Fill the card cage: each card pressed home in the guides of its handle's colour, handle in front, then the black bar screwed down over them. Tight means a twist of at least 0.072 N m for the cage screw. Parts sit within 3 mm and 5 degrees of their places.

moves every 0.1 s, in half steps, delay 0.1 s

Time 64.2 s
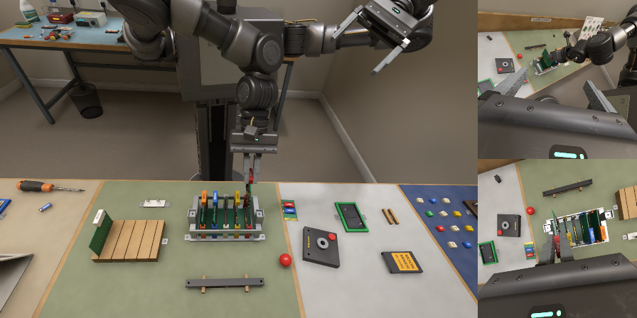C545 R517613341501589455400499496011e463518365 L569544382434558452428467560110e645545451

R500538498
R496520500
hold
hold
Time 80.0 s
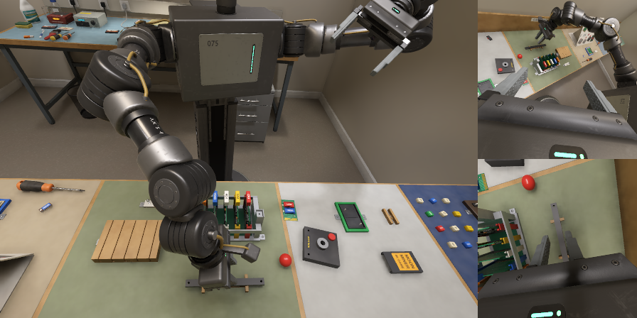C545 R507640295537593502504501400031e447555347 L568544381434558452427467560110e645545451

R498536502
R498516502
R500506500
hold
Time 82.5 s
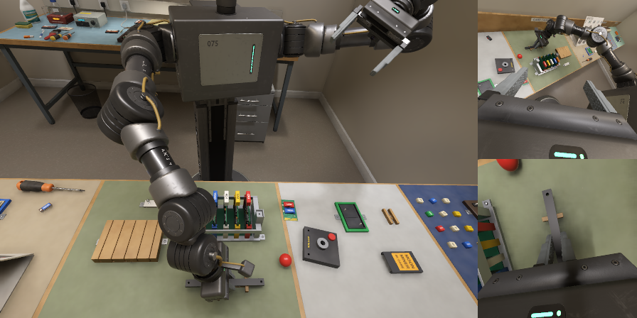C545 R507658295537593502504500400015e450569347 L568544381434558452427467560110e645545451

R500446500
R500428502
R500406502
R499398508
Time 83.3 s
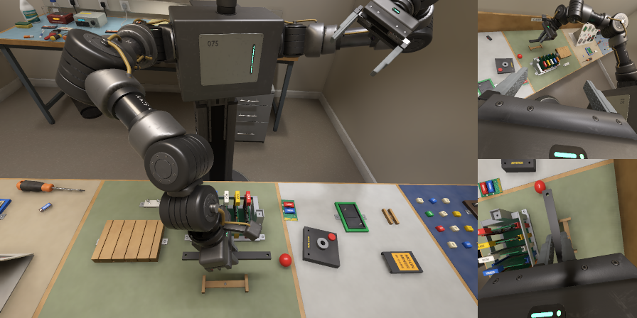C545 R507628303537593501504499400015e440547348 L568544381434558453428466560110e645545451

R492498610
R495502606
R496510592
R498520572
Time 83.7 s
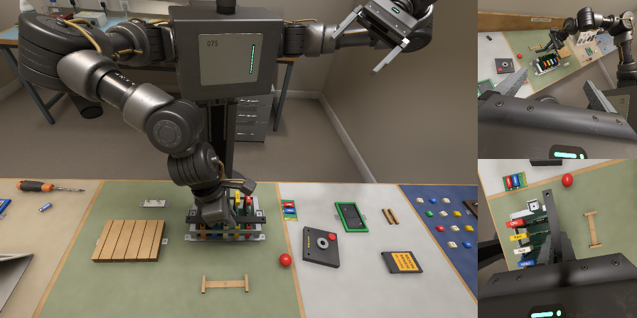C545 R506628324537593501504499400015e427542349 L568544381434558453428467560110e645545451

R499526540
R499528516
R500520502
hold
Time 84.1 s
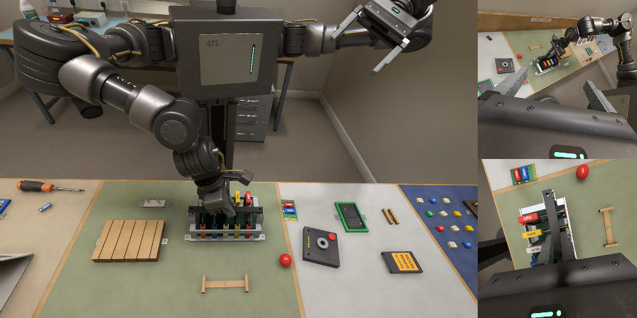C545 R505633332537593501504500400015e424544348 L568544381434558452427467560110e645545451

hold
hold
hold
hold
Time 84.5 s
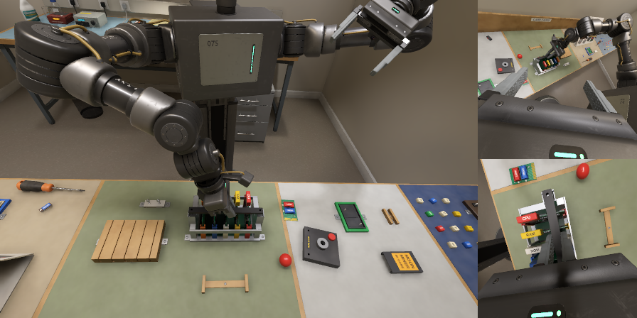C545 R506633332537593501504500400015e424545348 L568544381434558452427467560110e645545451

R498506500
R498512500500498500500
R500514500
R500512500
R500512500
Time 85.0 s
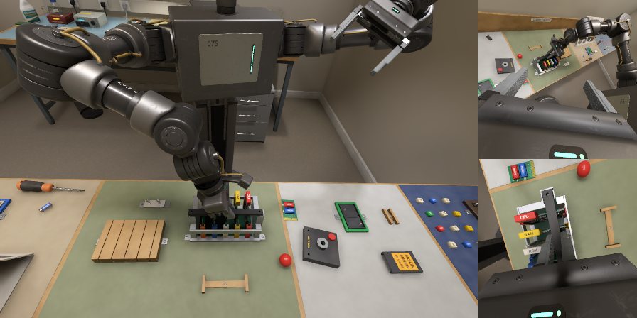C545 R505635332537593502505500400015e424546348 L568544381434558452427467560110e645545451

R500510500
hold
hold
hold
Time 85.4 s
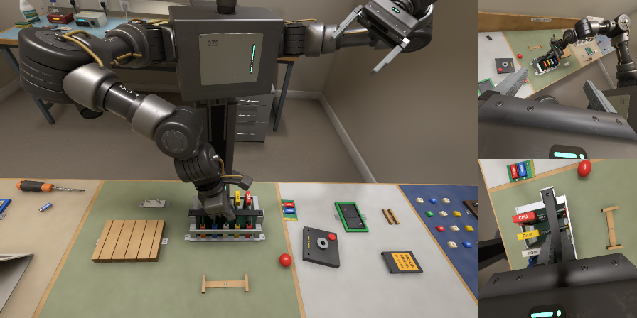C545 R506636332538592502505500400014e424547348 L568544382434558452427467560110e645545451

hold
hold
R500504500500500502510
hold
hold
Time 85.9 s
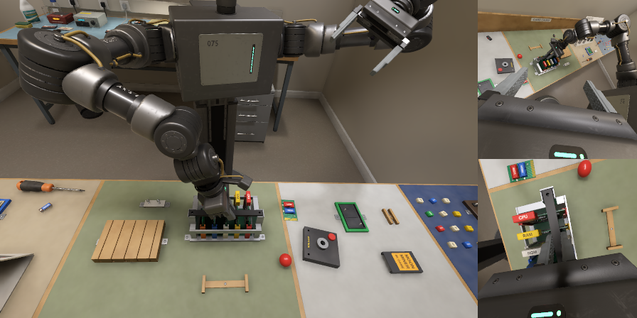C545 R506636332538593502505500400015e424547348 L568544382434558452427467560110e645545451

hold
R500498500
hold
hold
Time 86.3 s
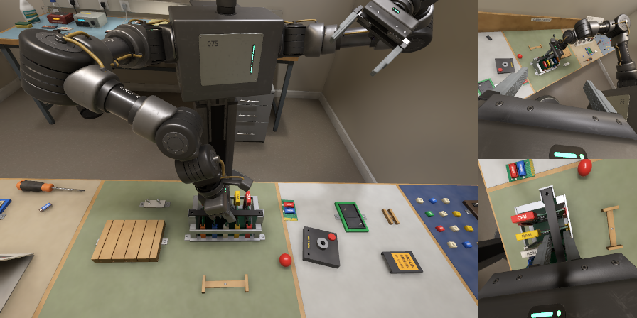C545 R506637332537593502505500400024e425547348 L568544381434558452428467560110e645545451

hold
R500484500
R498468502
R483452507496496500500
R465450515492492503500
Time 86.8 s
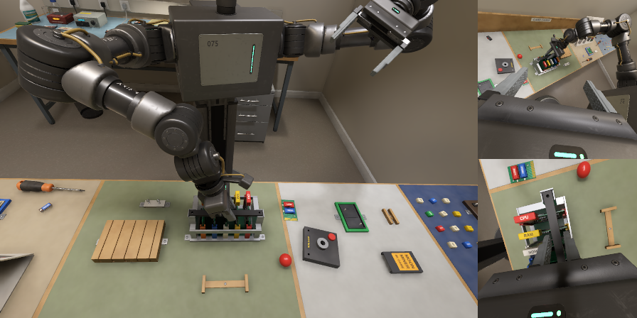C545 R506634332537593502505500400024e424545348 L568544381434558453428467560110e645545451

R431462528485484507500e444454521
R406486540479476508497e426462526
R390500545477472510500
R388502544477472512500
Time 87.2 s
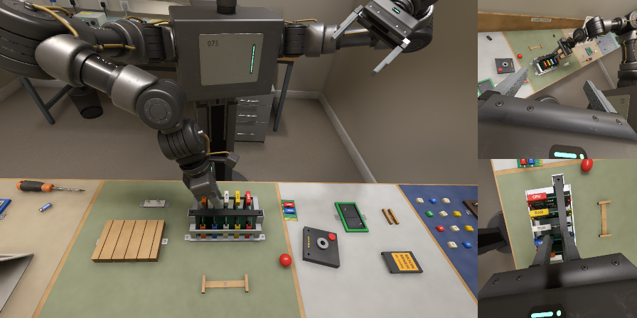C545 R493627337534594496515490402024e413537352 L568544381434558453428466560110e645545451

R388500544477472512500
R392500545479472512500
R392500545479472514500e410512538
R392502545479472516500
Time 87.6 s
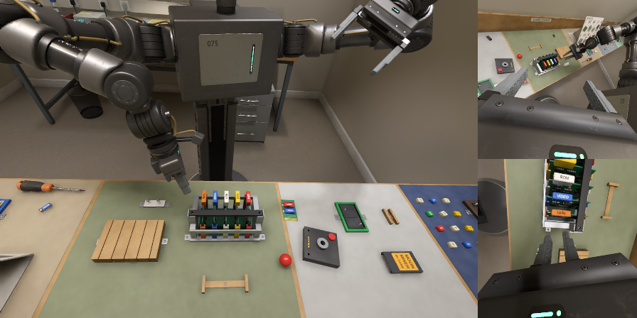C545 R471627346529595486536476410021e395535359 L568544381434558453428467560110e645545451

R390508543479472516500
R396522541481474516500e422512547
R425554530487480513500e448538524
R460586517493488507500e472582496
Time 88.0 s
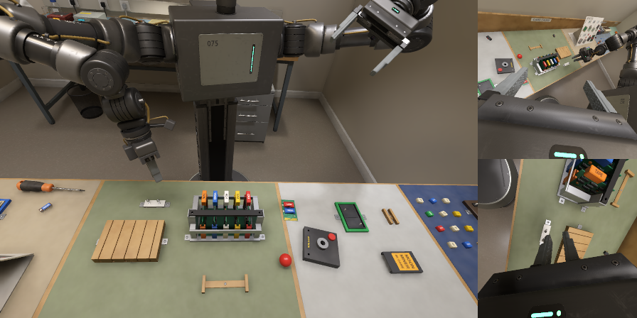C545 R449629355523595477555468423021e377539368 L568544381434558453428467560110e645545451

R490596499e494596479
R503586488500500502500e506578478
R509560487e514548481
R509538493e509526489
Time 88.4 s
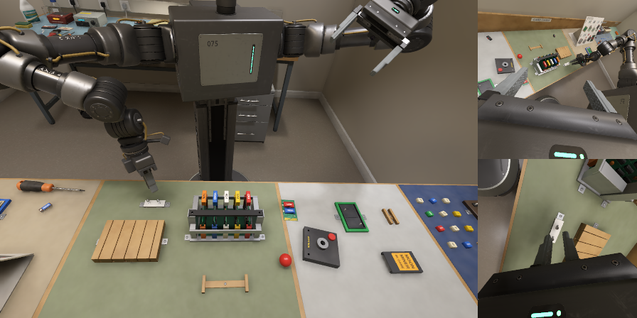C545 R444646355521595475560468427021e374555366 L568544381434558452427467560110e645545451

R504516496
hold
hold
R500500500
